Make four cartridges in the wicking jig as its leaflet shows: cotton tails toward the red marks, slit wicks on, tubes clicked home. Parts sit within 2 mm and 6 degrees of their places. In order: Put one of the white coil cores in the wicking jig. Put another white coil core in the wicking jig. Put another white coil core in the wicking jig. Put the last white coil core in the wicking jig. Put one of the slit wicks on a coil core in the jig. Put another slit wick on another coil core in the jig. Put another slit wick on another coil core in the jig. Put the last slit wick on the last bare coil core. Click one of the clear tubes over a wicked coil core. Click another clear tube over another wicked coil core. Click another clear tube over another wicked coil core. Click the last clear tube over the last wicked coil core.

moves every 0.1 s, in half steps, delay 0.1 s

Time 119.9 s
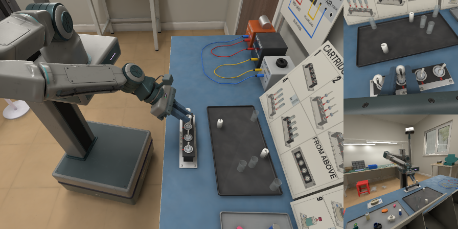C548 R508640368574566487482500402016e400558333

R500516500
R500512500
R500510500
R500508500
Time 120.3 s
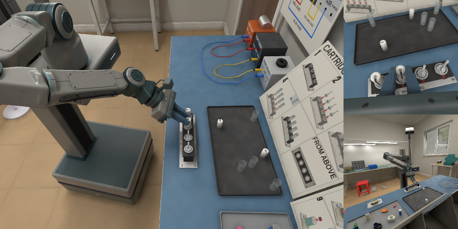C548 R508643368574565487482500402017e401562332

R501510499
R503510500
R501506499
R501506499
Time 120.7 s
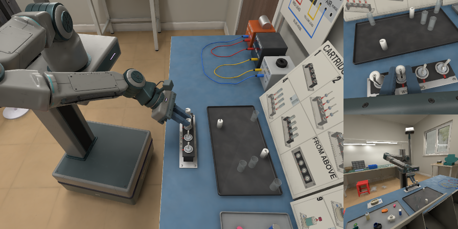C548 R508644369575565487482500402017e401564332

hold
R501506499500500503500
hold
hold
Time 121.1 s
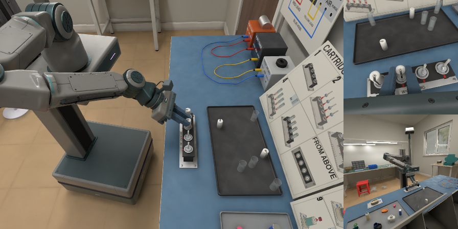C548 R508644368575565487483500402017e401564332

R501506499499500501510
hold
hold
hold
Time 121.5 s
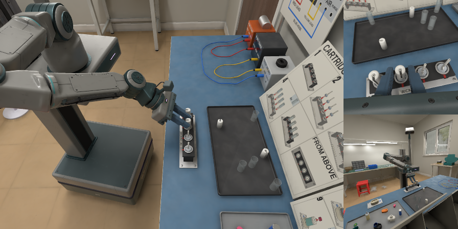C548 R508645368574565487483500402027e401564332

R499496501
R500486500
R504474501500502500500e500482503
R526468508501516499500
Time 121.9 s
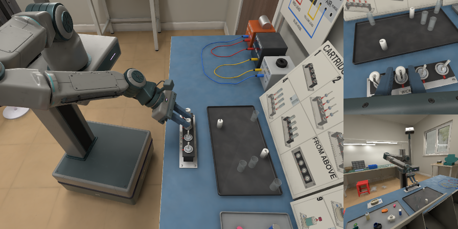C548 R508644368574566487483500402027e401563332

R550474514501532499500
R568490518500552500500
R574504518500566500503
R571514521500574500500
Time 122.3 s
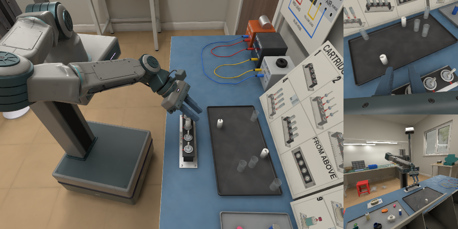C548 R519640371568566468457500410027e415564334

R567518519500574500500
R563522521500566500500e639558571
R557522521499556499500e615554570
R542522517499536499500e576538553
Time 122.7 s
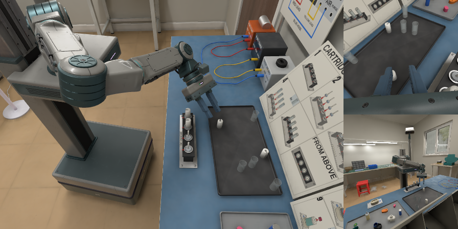C548 R533644374546566440420500440030e447576345

R524516512500516500500e539524531
R510506504500504500500
R503502500
hold
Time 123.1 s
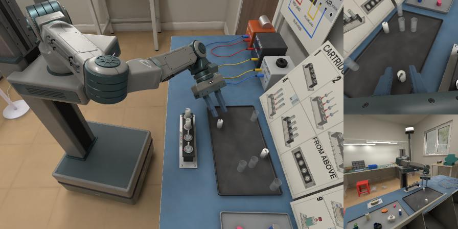C548 R537646376538565435414500449030e458581353

hold
R503516494
R507534490
R507548490
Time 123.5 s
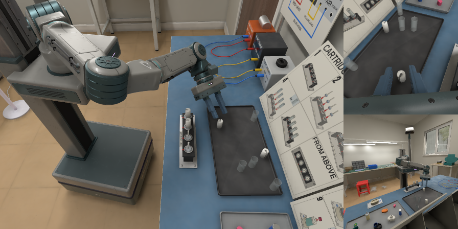C548 R538649375538565435414500449030e458582353

R503546494
R501534499
R500520500
R500510500
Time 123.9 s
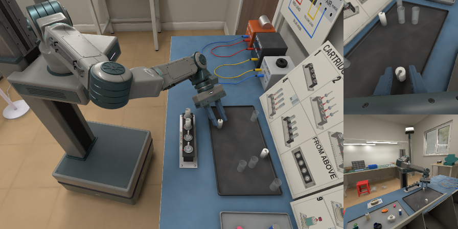C548 R538657374539565435414500449030e458586354

hold
hold
R500498500500502500470
hold
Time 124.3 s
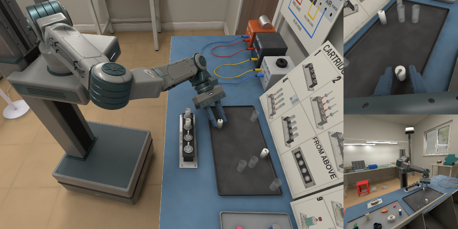C548 R538657374539565435414500449028e458587354

R500500500500500500500
hold
hold
hold
R500484500
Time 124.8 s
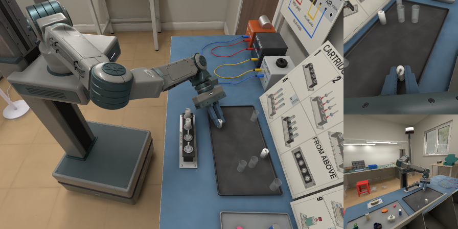C548 R538657374538565435414500450013e458587354

R500464500500496500500
R497434497500476500500
R491416495500452500500
R481418488500434500500e393422429
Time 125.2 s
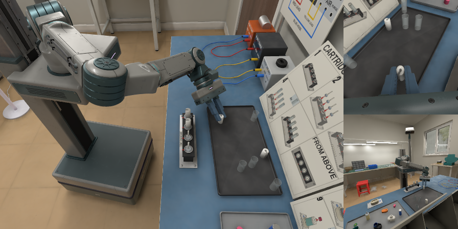C548 R538648374545565439420500441013e456582352

R473432482500424500500
R464452477500420500500
R455466474500418500500
R451480473500418500500
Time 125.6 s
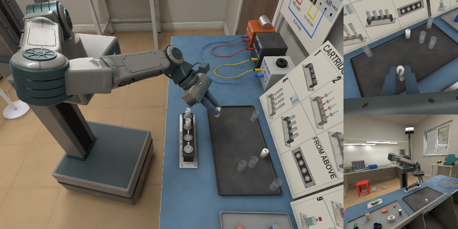C548 R533636371567565465454500411013e432566338

R448488473500420500500
R445494473501422501500
R444496472503426500500
R442496465501432499500
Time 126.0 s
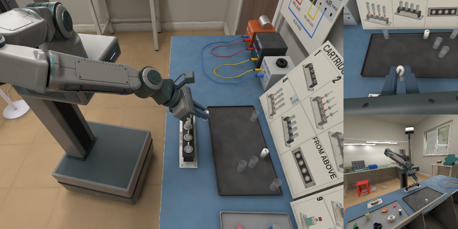C548 R521633365575566510514499401013e408549336

R438500461501436499500
R447506466500454500500
R463514478500476500500
R481514488500492500500
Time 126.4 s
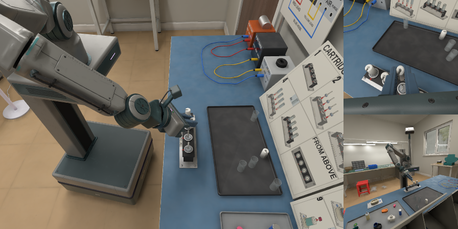C548 R510633359567565536548500412013e409532344

hold
hold
R501500501499500501500
hold
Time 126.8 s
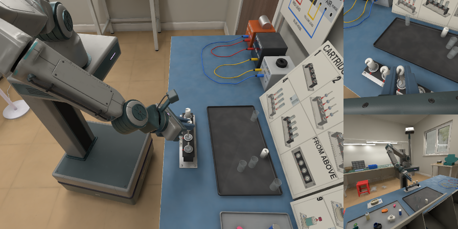C548 R508635358566565539551500414013e409533343

hold
R497500500500506500500
R497500500500514500500
R497500500500522500500
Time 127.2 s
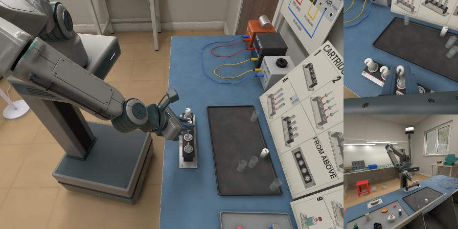C548 R508635358566565537549500413013e409533344

R497500497500528500500
R497500497500524500500
R497500497501516499500
R499502499500508500500
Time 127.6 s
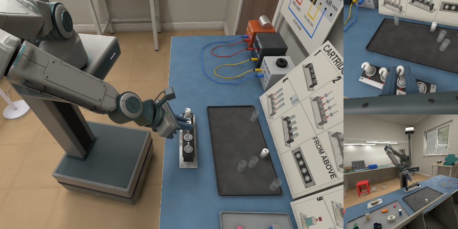C548 R507635357571565525534500406013e402536341

R499506499500504500500
R500508500
R500508500
R500506500
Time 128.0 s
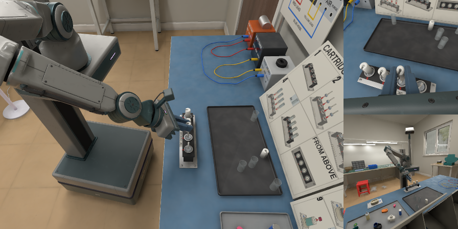C548 R507636357572565523531500405013e400538340

hold
R500504500
R500504500
R500508500
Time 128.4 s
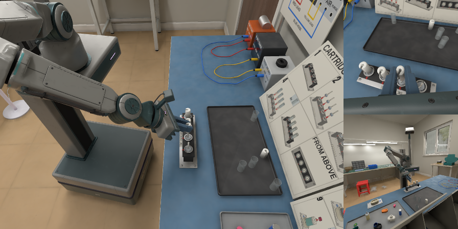C548 R507637357572565523531500405013e400539339

R500512500
R500518500
R501520501
R500520500
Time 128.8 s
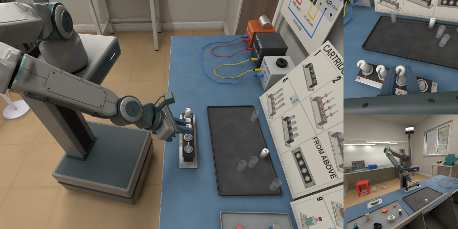C548 R507639357572565524531500405016e400542338

R499520499
R499518499
R500514500
R501512499
